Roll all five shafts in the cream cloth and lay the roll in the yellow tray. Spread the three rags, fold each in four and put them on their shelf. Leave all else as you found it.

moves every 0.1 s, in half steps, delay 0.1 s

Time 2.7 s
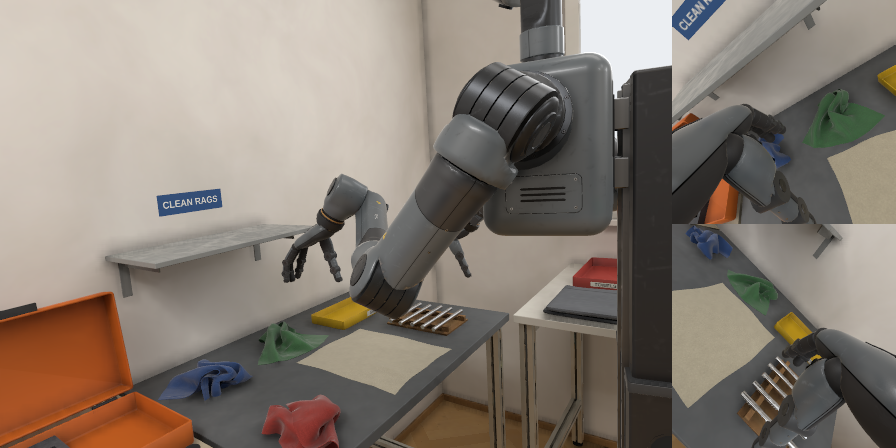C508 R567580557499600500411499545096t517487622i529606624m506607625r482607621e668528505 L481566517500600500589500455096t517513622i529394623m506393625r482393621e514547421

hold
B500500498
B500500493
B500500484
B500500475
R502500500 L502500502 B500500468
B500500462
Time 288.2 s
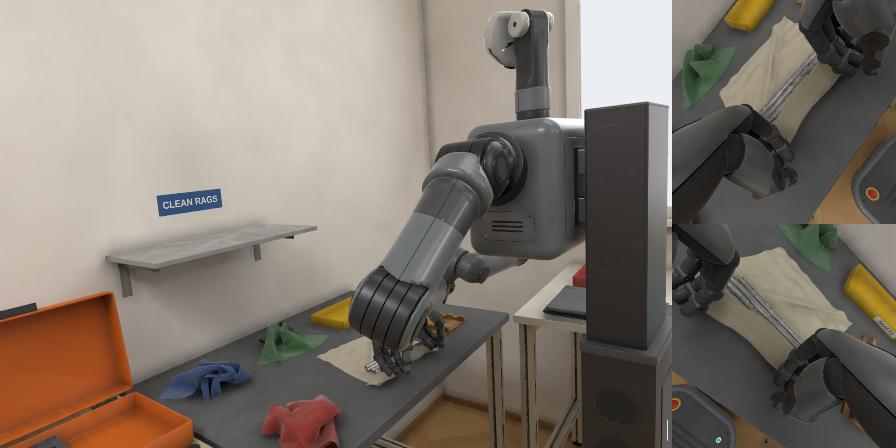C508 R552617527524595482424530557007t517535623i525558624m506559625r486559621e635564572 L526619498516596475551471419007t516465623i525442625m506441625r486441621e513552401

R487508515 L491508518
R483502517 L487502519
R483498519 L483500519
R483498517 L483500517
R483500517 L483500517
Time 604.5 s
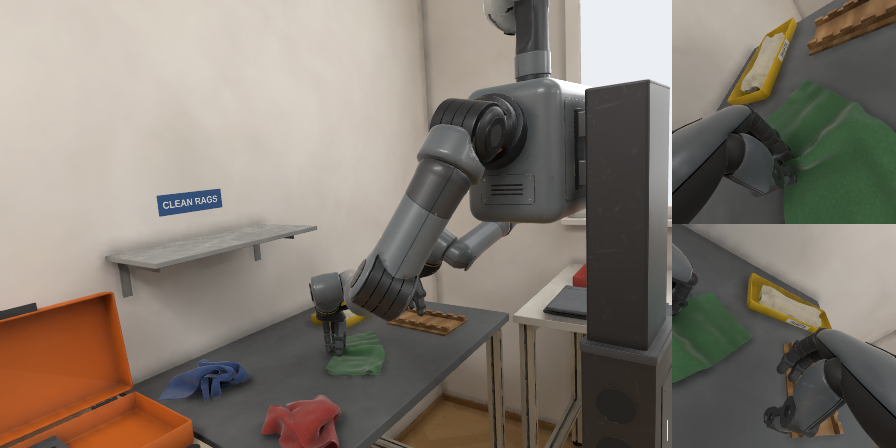C508 R543601550500600499462501592044t517516623i526577624m506577625r485577621e626541579 L491623540500600500499500400000t516464624i524448625m506447625r487453621e514553434

hold
Lm500512494
L500510496
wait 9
Le492496500
Le474482497
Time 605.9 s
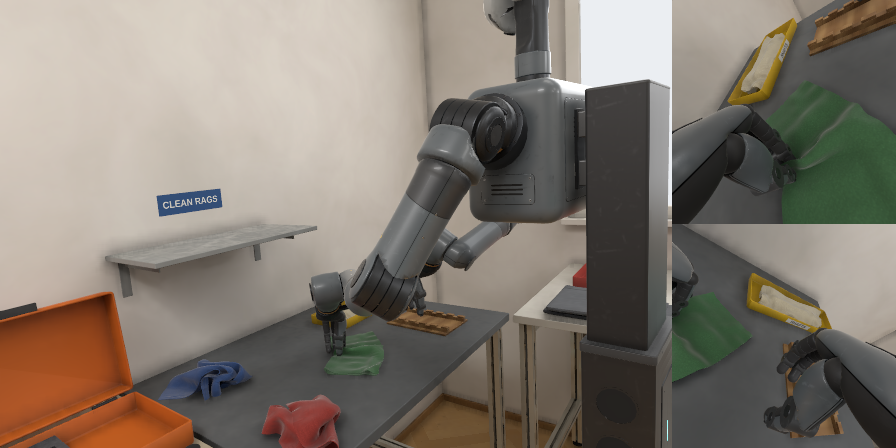C508 R543601550500600499462501592044t517516623i526577624m506577625r485577621e626541579 L491622540500600500499500400000t515463624i524448625m506446626r487453621e513552434

Le462472498
L500512496e458468500
R496500500 L500510496496500498500e464470504
R488502497500506500500 L500504496492500498500e476480509
R478504495500510500500 L498498498486500495500
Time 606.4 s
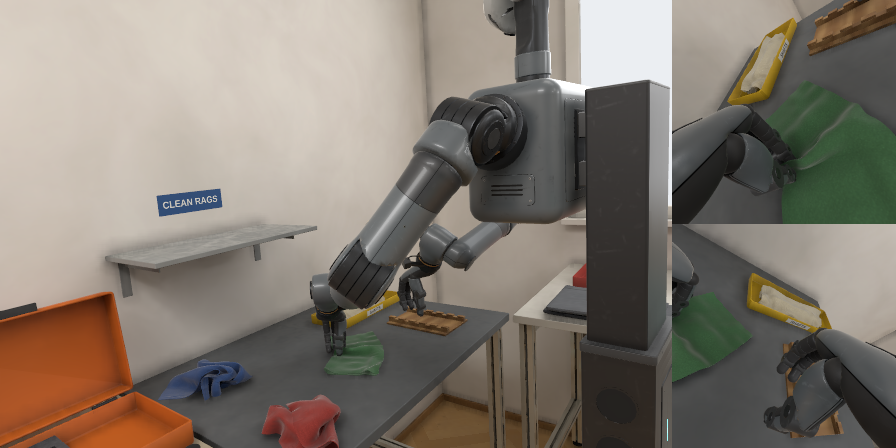C508 R542601550500600499463501593044t517516623i526577624m506577625r485577621e625541578 L491622540500600498499498400000t515463624i524448625m506446626r487453621e504545434

R470504491502512500500 L498494500482500495500
R468504489502514500500 L498492502482500495500
R468506489500514500500 L500492502482500497500
R468506489500514500500 L500494502480500497500
R468506489500514500500 L500498502480500497500
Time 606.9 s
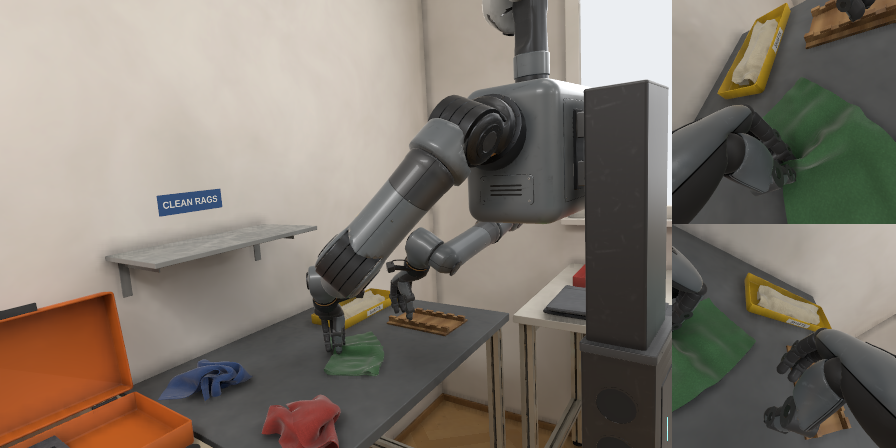C508 R534603547500600500475500597044t517516623i526577624m506577625r485577621e616546572 L490621540504598481499481402000t515463624i524448625m506446626r487453621e501542441

R466508489500516500500e459508476 L500498504482500497500
R464512488500514500500 L500498504482500497500
R464514488502514500500 L500500502482498497500
R465518486500514500500 L502500502482498497500
R465518486500512502500 L500498504482500497500
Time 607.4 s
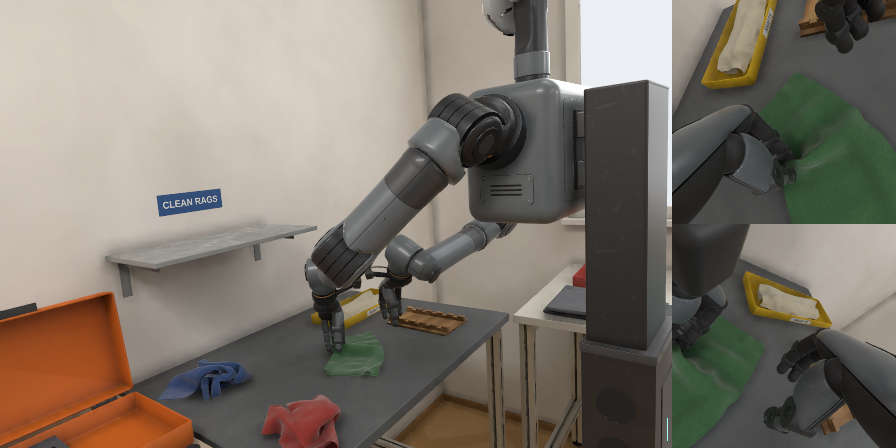C508 R525606544501600500488500599044t517516623i526577624m506577625r485577621e605549564 L490620540506594466499466406000t515463624i524448625m506446626r487453621e499541450

R466520489500510502500 L500498504482500497500
R468522489500510500500 L500500502482498499500
R468524489500510500500 L500500502480498499500
R468520489500510502500 L500500502482500497500
R476516491500508502500 L500500504486500497500
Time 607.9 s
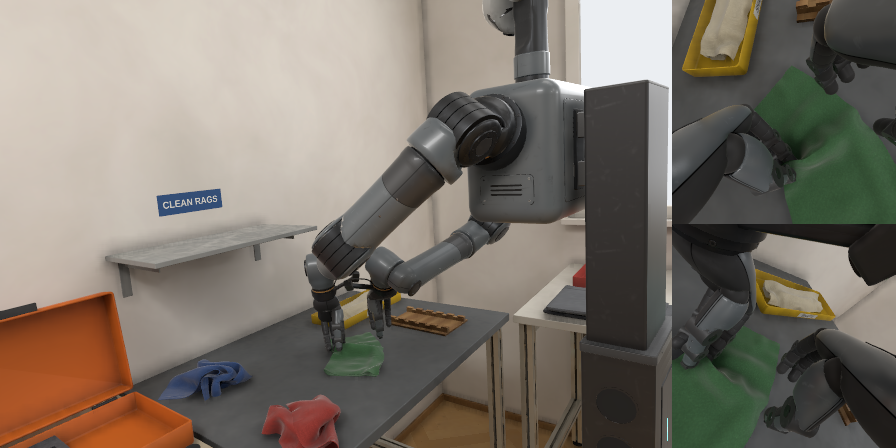C508 R516612541500600500498500600044t517516623i526577624m506577625r485577621e596550554 L491620540509586450499450413000t515463624i524448625m506446626r487453621e499539460

R484510495500504500500 L500500502490500500500
R492504498
hold
hold
R502508496
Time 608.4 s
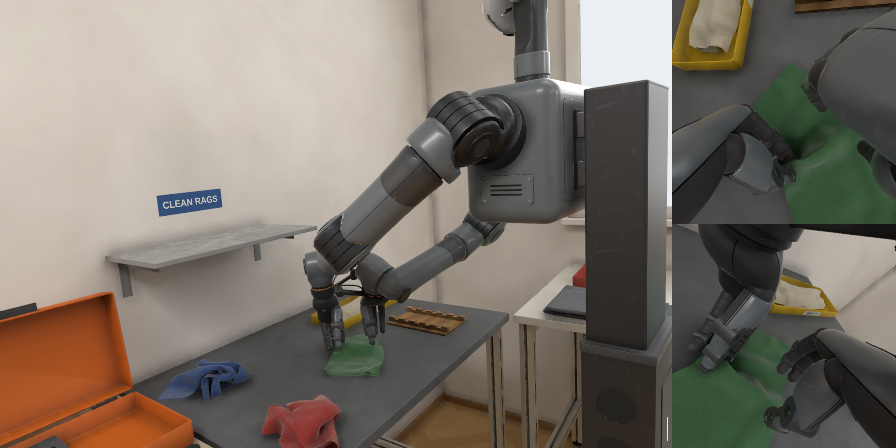C508 R513614540500600500501500600044t517516623i526577624m506577625r485577621e593549552 L490620540509583445499445417000t515463624i524448625m506446626r487453621e500539463

R500518492
R500522492500502502500
R500522492
R502520496
R500518498e496498498
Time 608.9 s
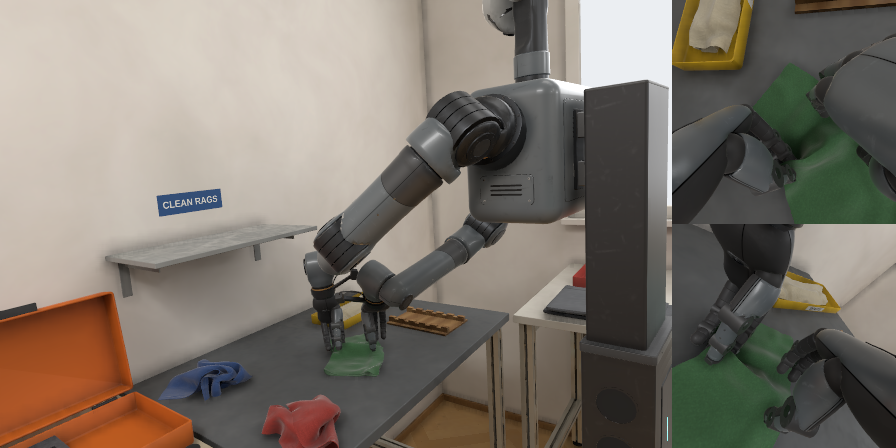C508 R513618538500600500502500600044t517516623i526577624m506577625r485577621e593550549 L490620540509583445499445416000t515463624i524448625m506446626r487453621e500539463

hold
R500502500
hold
hold
R500502500
R500508500
